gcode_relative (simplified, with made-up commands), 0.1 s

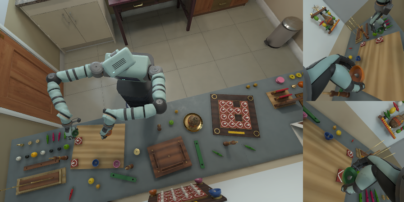R 620 -335 127, 0 1 -100, 99 -14 0, 43, tips 13 7 105, 20 63 106, 5 64 105. L 584 -46 228, 0 1 -100, -86 51 1, 43, tips 13 -10 104, 20 -66 105, 5 -67 105. Base. Camera 668 325 1182, -34 -11 -94, -14 99 -7

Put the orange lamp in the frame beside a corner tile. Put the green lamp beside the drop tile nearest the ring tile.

T1 G91 G1 X0.2 Y0.8 Z0.2 A0.0 B0.0 C0.0 S28.2
T2 G91 G1 X0.2 Y1.0 Z-0.4 A-0.2 B0.0 C0.0 S28.5
M100 (base) 1.3 12.3 1.5
